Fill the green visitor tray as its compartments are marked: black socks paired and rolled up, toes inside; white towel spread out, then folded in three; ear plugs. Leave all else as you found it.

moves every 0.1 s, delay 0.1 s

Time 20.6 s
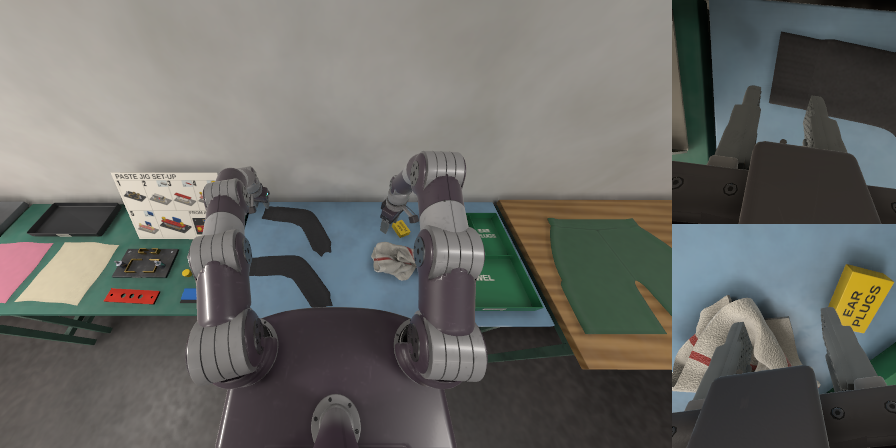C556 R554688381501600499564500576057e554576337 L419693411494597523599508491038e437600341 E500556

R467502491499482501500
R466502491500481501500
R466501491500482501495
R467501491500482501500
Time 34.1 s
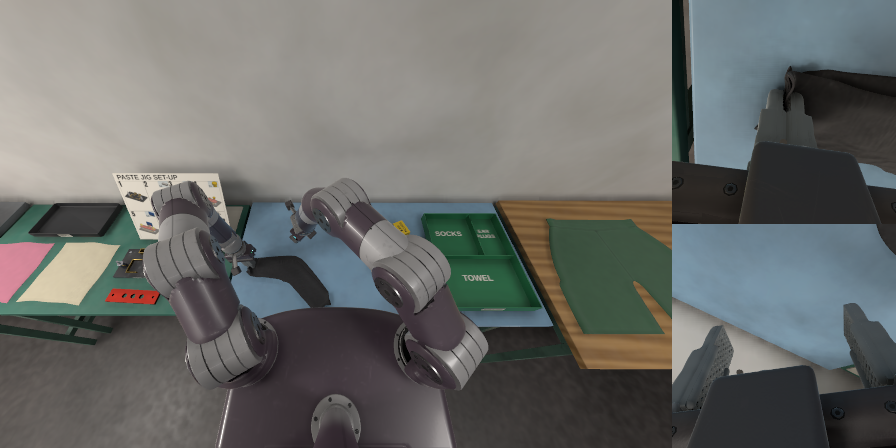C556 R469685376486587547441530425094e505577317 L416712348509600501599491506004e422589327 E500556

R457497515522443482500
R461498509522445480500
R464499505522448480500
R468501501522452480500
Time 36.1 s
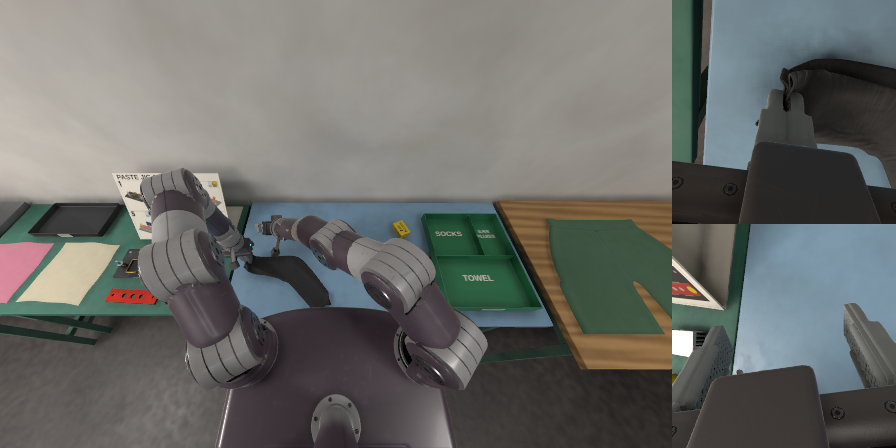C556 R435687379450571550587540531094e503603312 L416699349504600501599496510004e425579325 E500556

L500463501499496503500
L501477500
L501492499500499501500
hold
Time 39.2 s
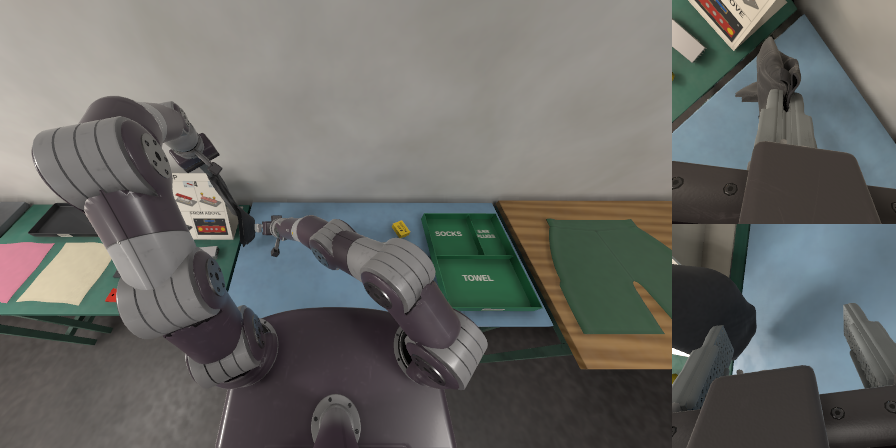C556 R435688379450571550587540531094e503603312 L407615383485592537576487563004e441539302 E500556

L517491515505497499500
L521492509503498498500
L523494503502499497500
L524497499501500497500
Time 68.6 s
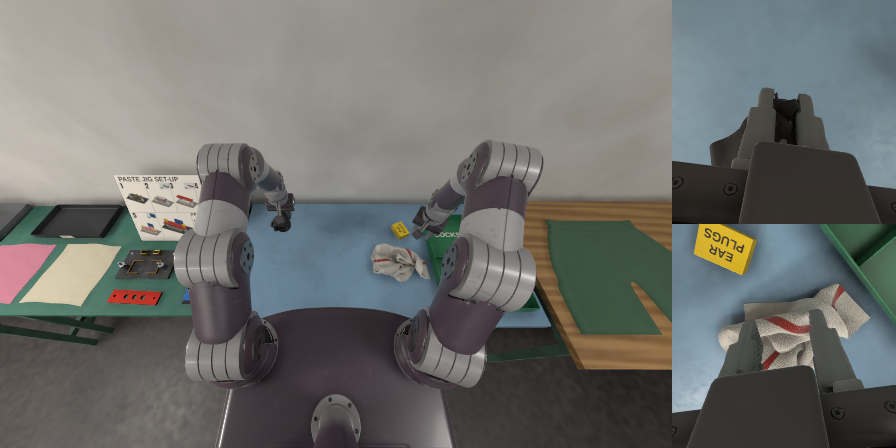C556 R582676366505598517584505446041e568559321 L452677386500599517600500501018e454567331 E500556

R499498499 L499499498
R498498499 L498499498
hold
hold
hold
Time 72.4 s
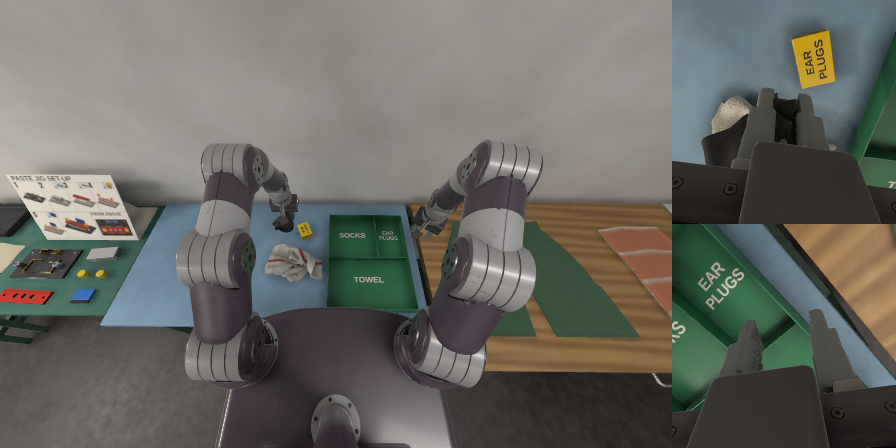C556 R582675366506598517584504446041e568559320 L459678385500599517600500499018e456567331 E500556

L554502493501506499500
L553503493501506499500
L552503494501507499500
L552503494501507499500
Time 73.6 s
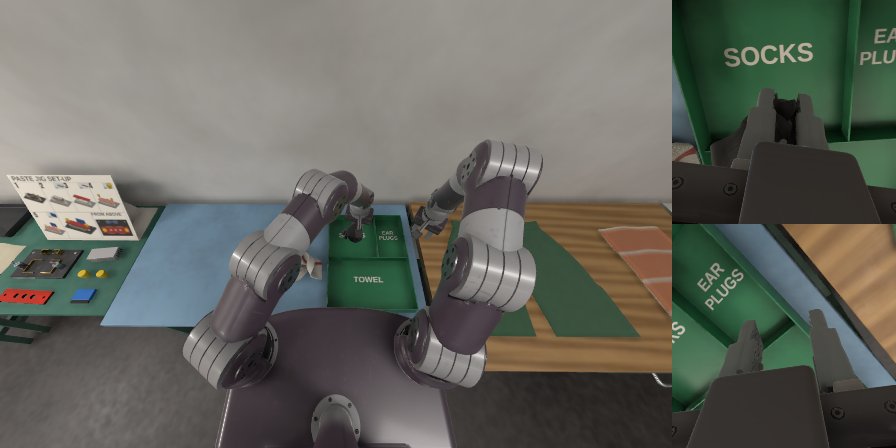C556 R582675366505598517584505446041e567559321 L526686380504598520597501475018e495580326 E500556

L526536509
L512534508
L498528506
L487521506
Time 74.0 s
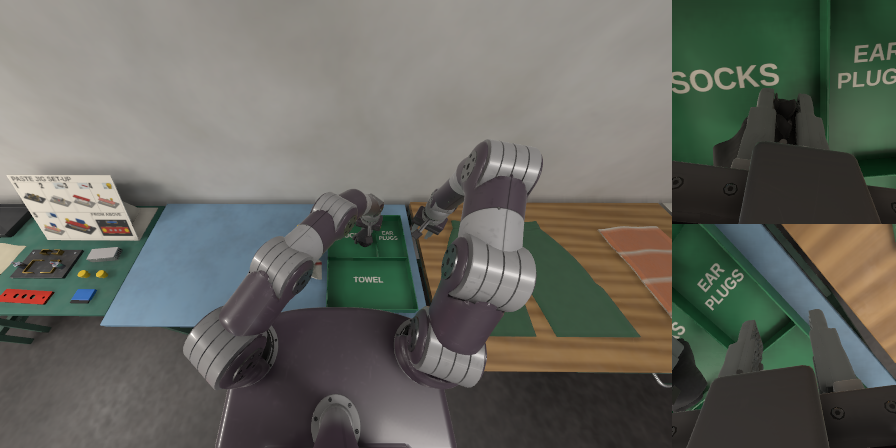C556 R582676366505598517584505446041e567559320 L535701383505598520597500474018e501599327 E500556

L481516505
L478513505
L476511505
L475509506
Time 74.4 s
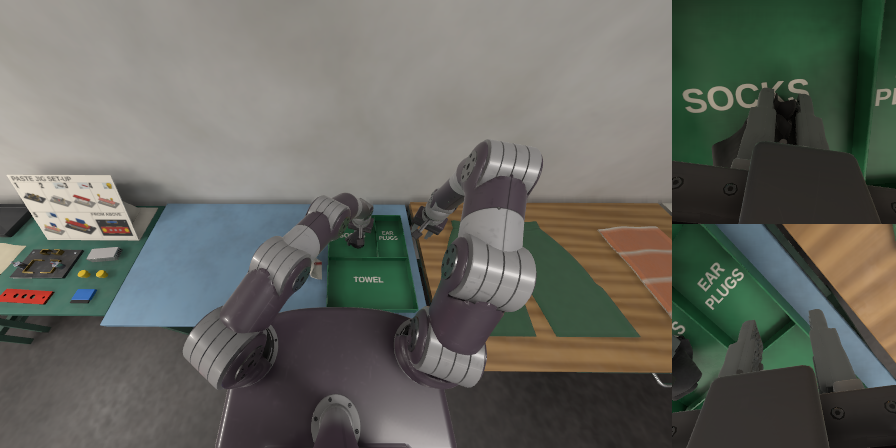C556 R582675366505598517584505446041e567559320 L527709386506598520597499474018e498604330 E500556

L477507505500500501510
L486504503500500501506
L496500501500500500519
L500499501
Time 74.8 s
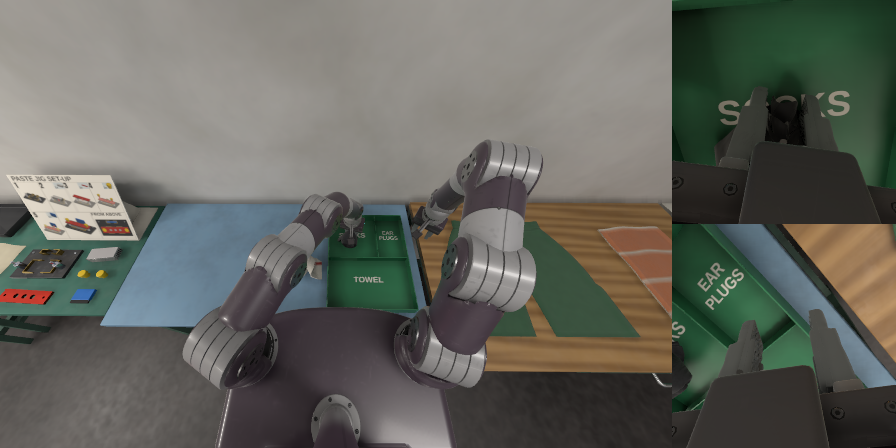C556 R582675366505598517584505446041e567559320 L520711388506598520597500474025e493606333 E500556

L501499501500500500540
L502498500500500500523
L502498500501500500527
L501498501
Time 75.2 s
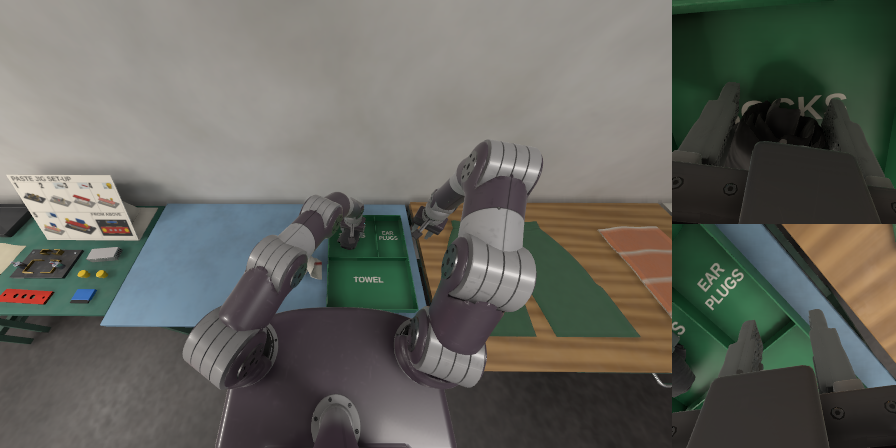C556 R582675366505598517584505446041e567559320 L520711389506598520597500474085e493606333 E500556

L500495500
L499478497
L498461494
L496457486
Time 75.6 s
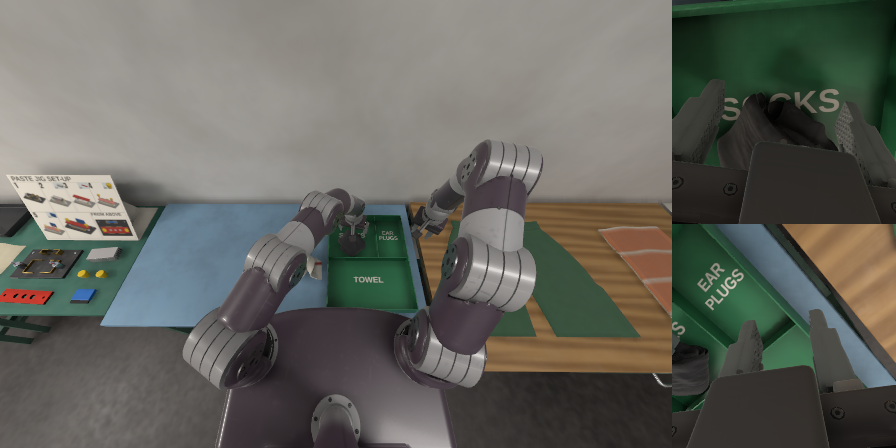C556 R582676366505598517584505446041e567559320 L521705388506598521597500474094e493602332 E500556

L494459479
L493462472
L491464467
L490465465
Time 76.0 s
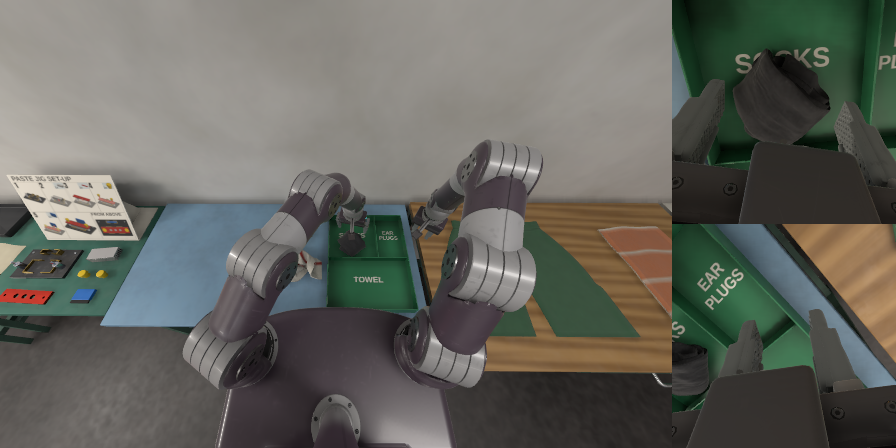C556 R582675366505598517584505446041e567559321 L518688379506598521597500474094e492582327 E500556

L491468467
L494481479
hold
hold
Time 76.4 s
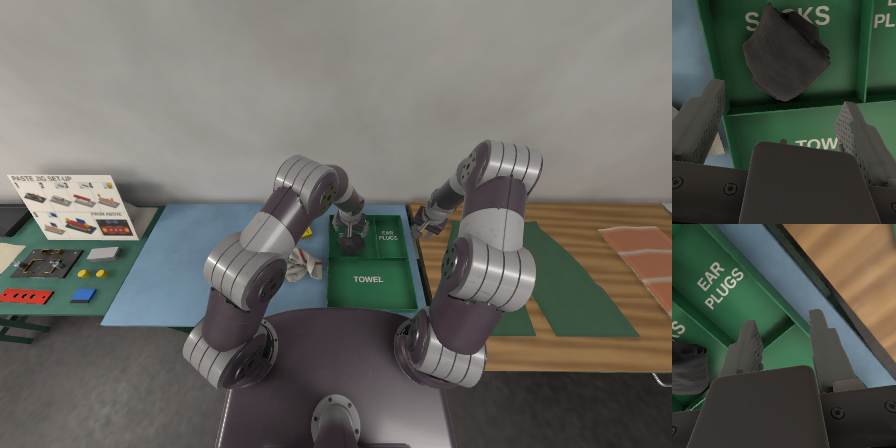C556 R582675366505598517584505446041e567559321 L516677369506598521597500474094e490566320 E500556

hold
L499499498
hold
hold
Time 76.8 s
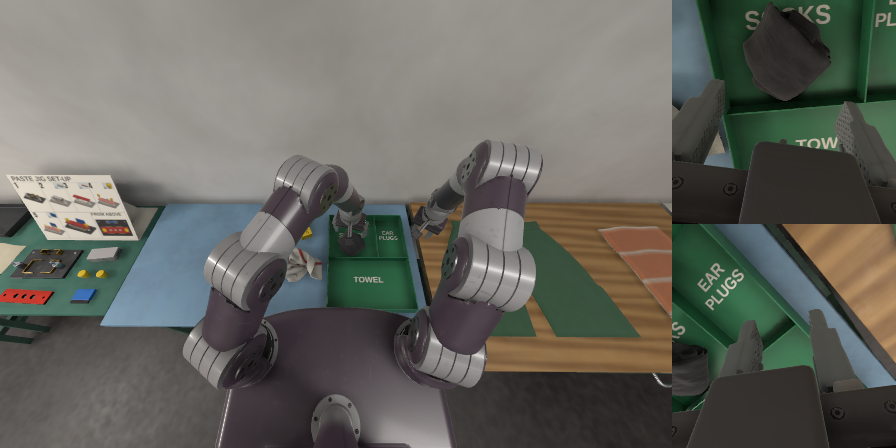C556 R582675366505598517584505446041e567559321 L516677368506598520597500474094e490566319 E500556

hold
hold
hold
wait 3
B500503500
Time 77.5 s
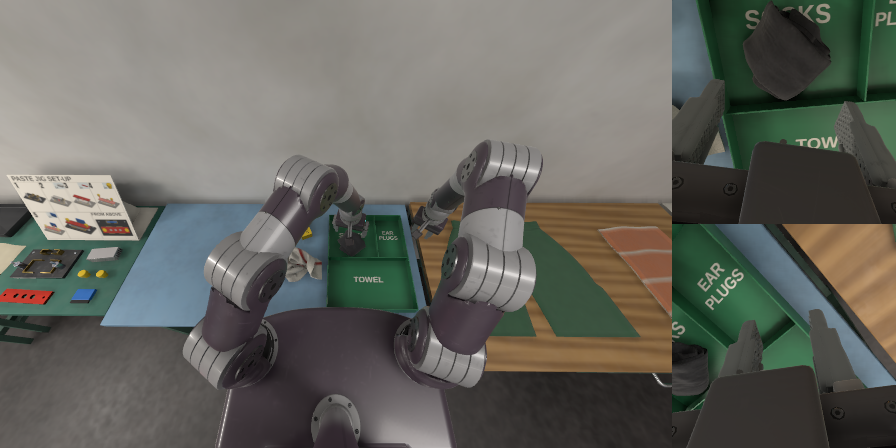C556 R582675366505598517584505446041e567559321 L516677369506598520597500474094e490566319 E500556

B498510500
B497519500
B495528500
B494537500
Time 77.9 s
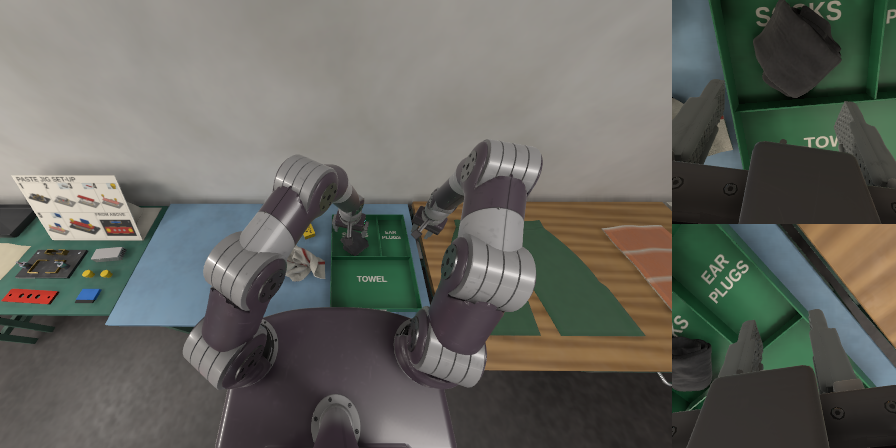C556 R581676366505598517584505446041e567559321 L515677368505598520597500474094e490566319 E500556

B493544500
B492550500
B490555500
B490561500
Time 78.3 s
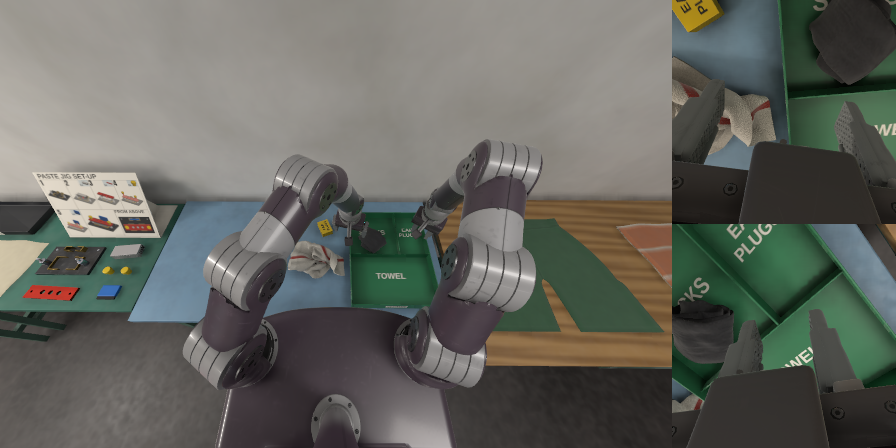C556 R581675366505598517584505446041e570559321 L515677368506598520597500474094e492566320 E500556

B489565500
B489566500
B489567500
B489566500
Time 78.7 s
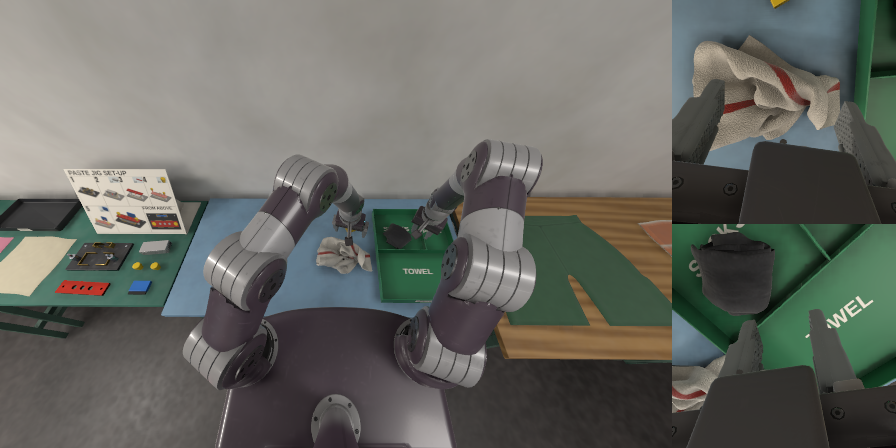C556 R582675366505598517584505446041e571559321 L516677369506598520597500474094e494566320 E500556

B489565500
B490561500
B491558500
B491553500
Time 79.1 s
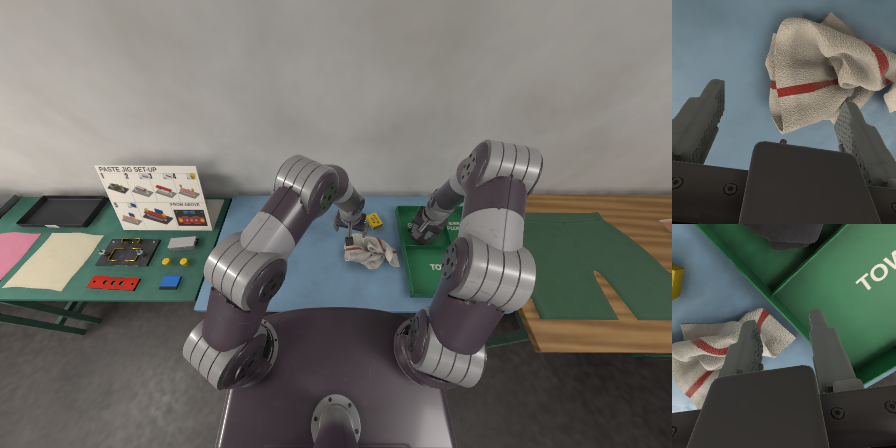C556 R582675366505598517584505446041e571559321 L516677369506598520597500474094e494566320 E500556

B492546500
B494539500
B495533500
B496524500
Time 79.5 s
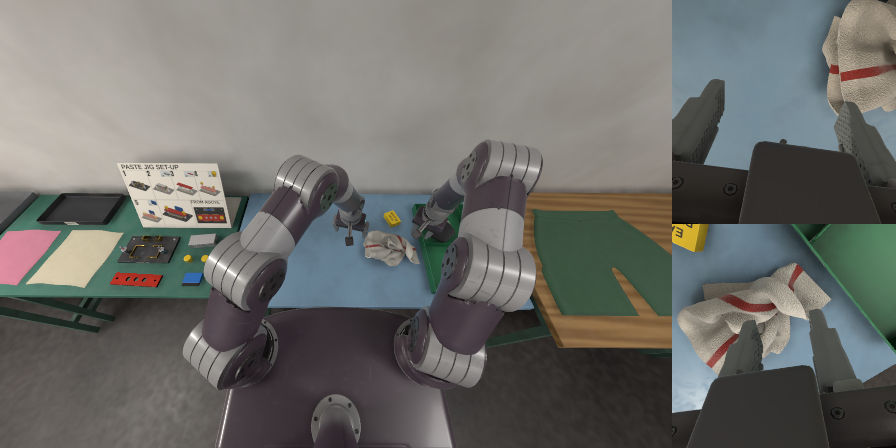C556 R582675366506598517584504446041e568559321 L516677369506598520597500474094e491566320 E500556

B497514500
hold
hold
hold
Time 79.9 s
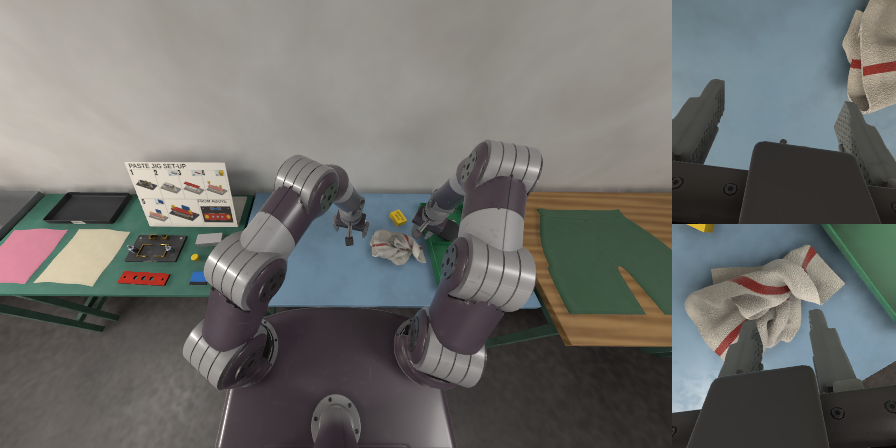C556 R582675366506598517584504446041e568559321 L516677369506598520597500474094e491566320 E500556

hold
hold
hold
R501504496499507501500 L481498496499502500495
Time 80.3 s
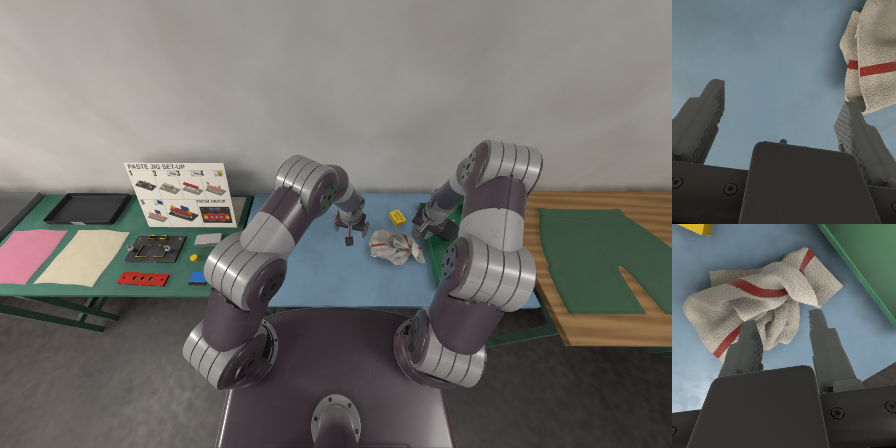C556 R582676366505598517584505446041e567559321 L516677368505598520597500474094e490566319 E500556

R505510494498514502500 L465497494497504501489
R506511494498517502500 L460496495497504501500
R505511494499517501500 L459496495497504502495
R505511493498516501500 L458496494497504502500
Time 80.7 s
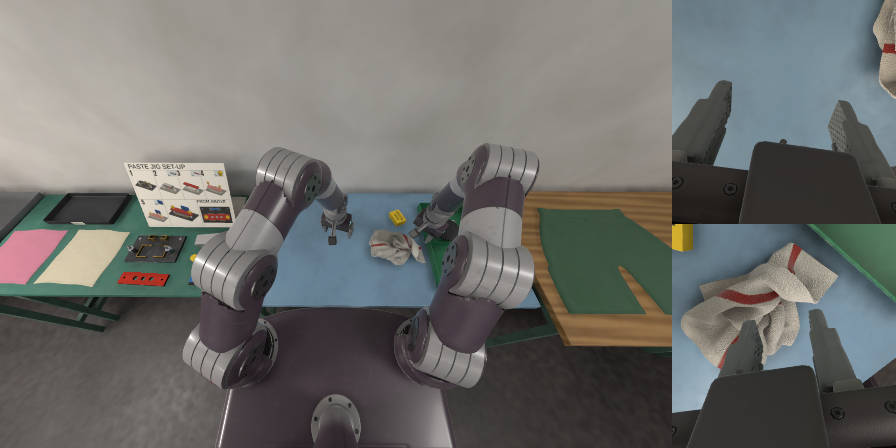C556 R584680364506599513571505430041e569562322 L502676367505598517595500469077e483563320 E500556

R506511493498516502497 L458496493497504502494
R505511493498516502500 L459497493497504502500
R505511493498517502500 L458497494496504502495
R505511494498517502500 L458496494496504502500
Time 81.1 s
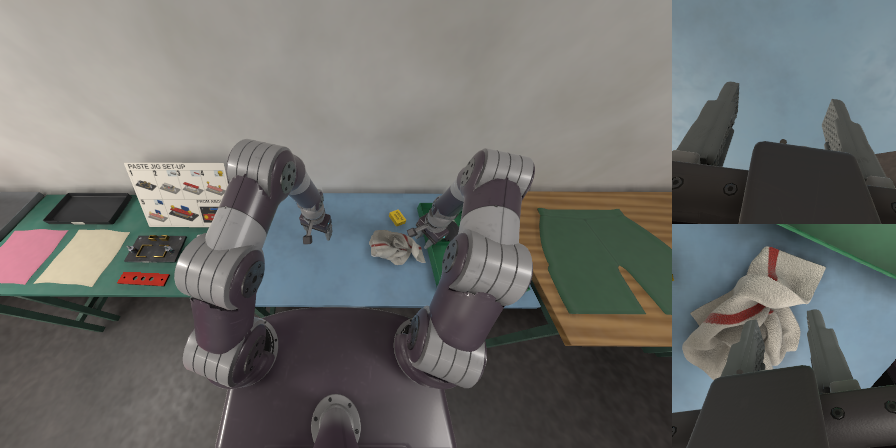C556 R587686361505600508551504414038e572566324 L484675364504599511593500463066e473559321 E500556

R505511494499516502500 L459496494497504502494
R505511493499516502500 L459496494497504502500
R506510494498516502500 L458496494497504502495
R505511494498516502500 L458497494497504502500
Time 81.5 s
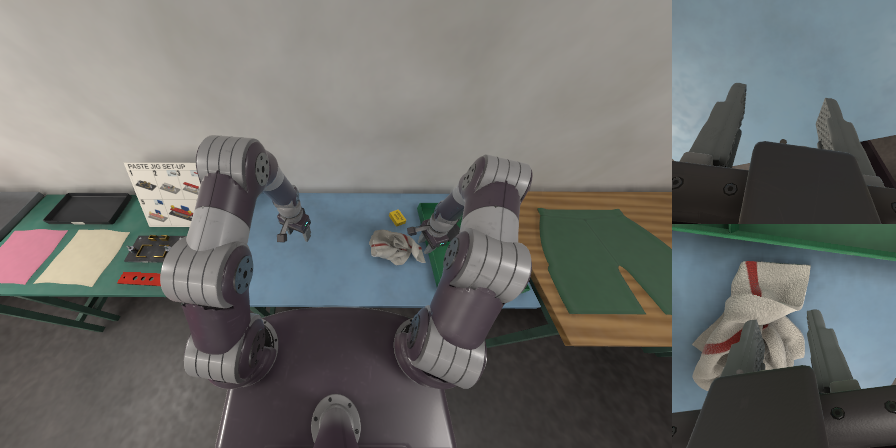C556 R589691359503600504527503404038e575571326 L466674361503600506590500457055e462557321 E500556

R505511494498517502500 L458497494497504502494
R505511494498517501500 L459496494497504502500
R505510494498515501500 L462496494497504502500
R503506496499509501500 L475498496
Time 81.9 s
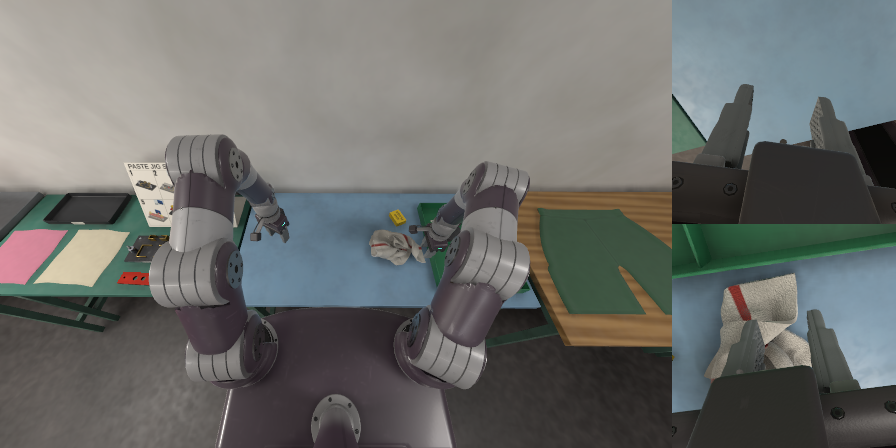C556 R592696356501600500502500400038e578576327 L448672359501600501588500452050e452556321 E500556

L491499499499501501500
R500499499
hold
R500502499501500500500
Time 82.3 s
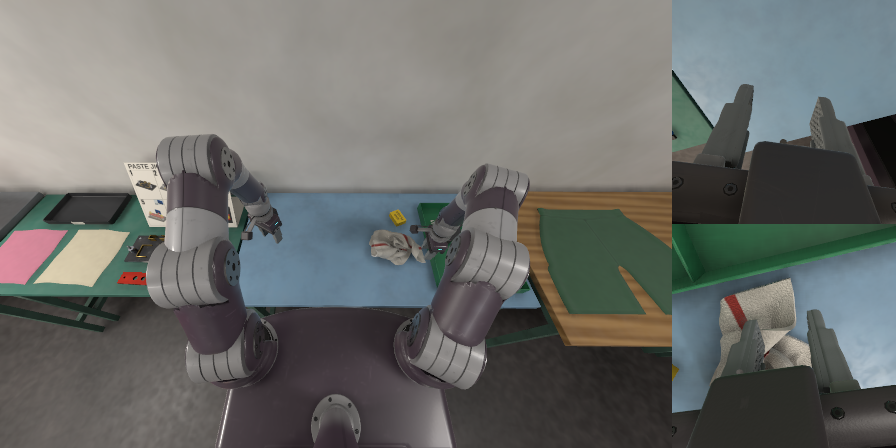C556 R593698356500600500497500400038e579577327 L444672358500600500587500450050e449556321 E500556

R502517498504498500500 L499499499
R504531497507496500500
R503531497
R502525497502499500500
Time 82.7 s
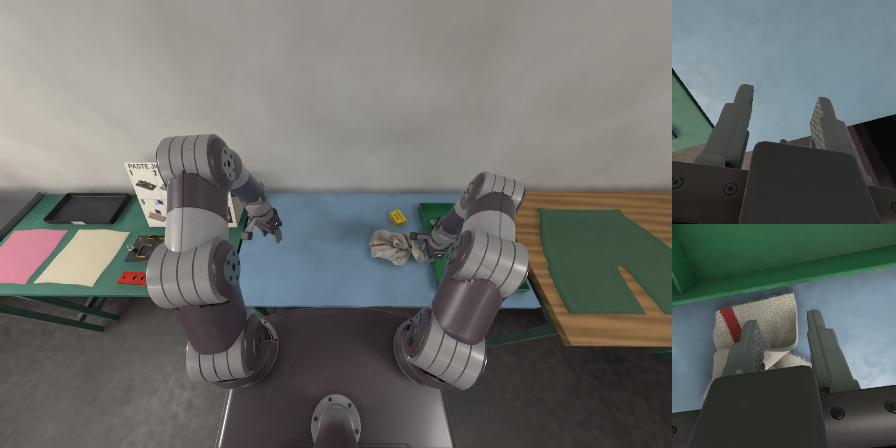C556 R594707355500600505500505400038e582583328 L444672359500600500587500450050e449556321 E500556

R500520498
R499516499501500499491
R499508501
R500502502501500500490
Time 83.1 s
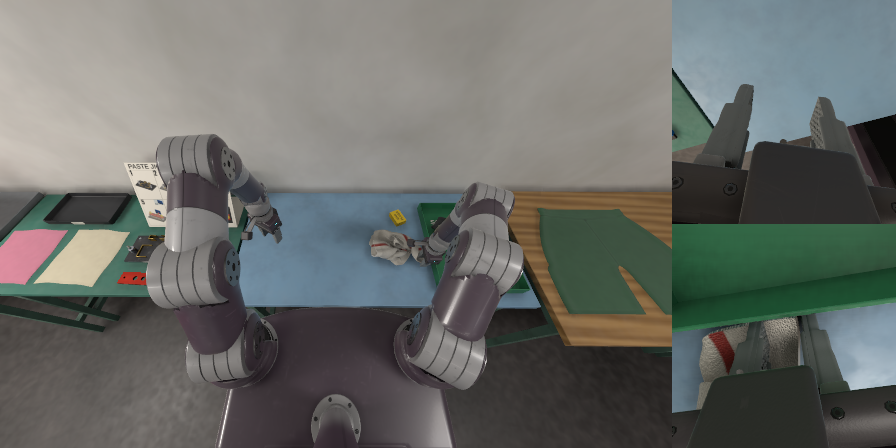C556 R594715355500600507500507400029e583592329 L444672359500600500587500450050e449556321 E500556

R500502503
R500501503500500500490
R500502503
R499502502499500500495
